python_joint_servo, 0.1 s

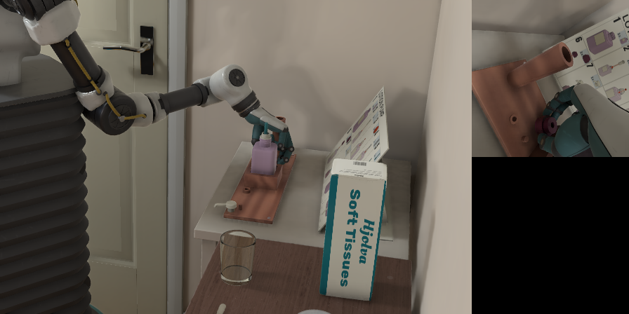R joints 29 -7 68 -40 -69 29, 571 -264 37, -15 -27 -95, 89 -45 -1, 26, tips 15 26 124, 24 67 125, 6 67 125, -10 40 61, -21 40 56. Torso joints 292. Base. Camera -581 -1589 823, 56 72 -41, 80 -60 4
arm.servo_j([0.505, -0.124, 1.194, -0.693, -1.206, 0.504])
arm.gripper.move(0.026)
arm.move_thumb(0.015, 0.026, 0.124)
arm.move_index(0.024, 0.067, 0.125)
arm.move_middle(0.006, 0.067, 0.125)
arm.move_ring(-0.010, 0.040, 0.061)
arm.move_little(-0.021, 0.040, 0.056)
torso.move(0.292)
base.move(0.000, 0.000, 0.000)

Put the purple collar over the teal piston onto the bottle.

arm.servo_j([0.512, -0.130, 1.290, -0.672, -1.283, 0.429])
arm.gripper.move(0.011)
arm.move_thumb(0.016, 0.037, 0.121)
arm.move_index(0.023, 0.060, 0.124)
arm.move_middle(0.006, 0.061, 0.123)
arm.move_ring(-0.010, 0.040, 0.060)
arm.move_little(-0.021, 0.040, 0.054)
